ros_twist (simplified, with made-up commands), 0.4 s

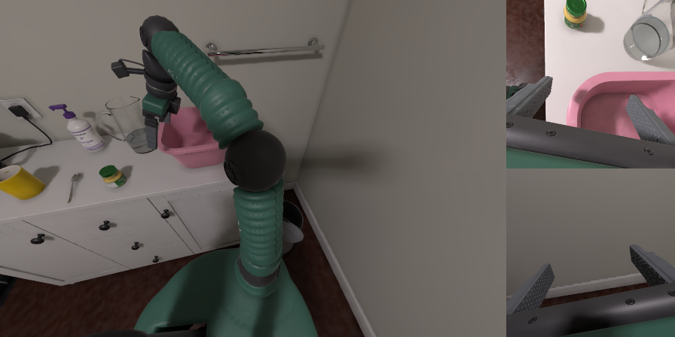R 235 -413 696, 92 21 -34, 22 -98 -2, 110. L -223 538 996, -42 14 -90, 9 99 11, 107. Base. Head 86 47. Camera 35 79 1302, 5 68 -74, 100 -7 0

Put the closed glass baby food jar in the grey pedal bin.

right_twist: {linear: {x: 0.000, y: 0.000, z: 0.000}, angular: {x: 0.00, y: 0.00, z: 0.00}}
right_gripper: {position: 0.110}
left_twist: {linear: {x: -0.228, y: -0.046, z: -0.049}, angular: {x: -0.17, y: -0.02, z: 0.20}}
left_gripper: {position: 0.107}
cmd_vel: {linear: {x: 0.000, y: 0.000}, angular: {z: 0.000}}
head: {pan: 0.00, tilt: 0.00}
